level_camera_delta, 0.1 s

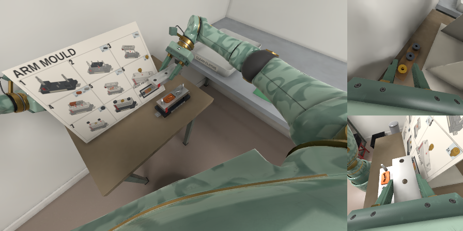R -31 365 433, -58 60 -54, -68 0 73, 54. L -493 423 351, 34 62 71, 90 0 -44, 36. Base. Camera 481, 0 86 51, 100 0 0

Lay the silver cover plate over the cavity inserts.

R500499500500500500490 L500503506500498500500 B500500500
